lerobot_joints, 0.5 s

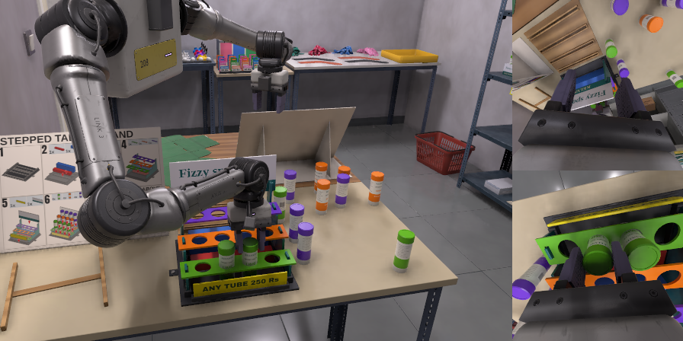R joints 30 34 -68 109 32 -95 126, 382 -160 112, 8 -15 -99, -87 -49 0, 40. L joints 58 50 -69 140 74 -102 -13, 331 189 349, 0 0 -100, 99 -13 0, 60. Torso joints 532. Base. Camera 619 -957 695, -25 87 -42, 96 28 2
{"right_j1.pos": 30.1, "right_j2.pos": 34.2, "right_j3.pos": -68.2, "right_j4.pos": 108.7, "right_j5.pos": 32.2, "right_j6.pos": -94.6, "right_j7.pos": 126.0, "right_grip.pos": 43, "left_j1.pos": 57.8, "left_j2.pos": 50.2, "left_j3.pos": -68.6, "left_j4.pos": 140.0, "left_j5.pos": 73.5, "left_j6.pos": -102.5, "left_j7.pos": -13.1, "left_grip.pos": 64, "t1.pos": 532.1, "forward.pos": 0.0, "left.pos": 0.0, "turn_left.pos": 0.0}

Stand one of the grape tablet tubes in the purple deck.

{"right_j1.pos": 31.0, "right_j2.pos": 34.5, "right_j3.pos": -68.8, "right_j4.pos": 109.6, "right_j5.pos": 33.0, "right_j6.pos": -95.1, "right_j7.pos": 126.7, "right_grip.pos": 59, "left_j1.pos": 57.7, "left_j2.pos": 49.5, "left_j3.pos": -68.9, "left_j4.pos": 139.0, "left_j5.pos": 73.1, "left_j6.pos": -101.8, "left_j7.pos": -15.0, "left_grip.pos": 64, "t1.pos": 531.8, "forward.pos": -0.1, "left.pos": 0.1, "turn_left.pos": 0.0}
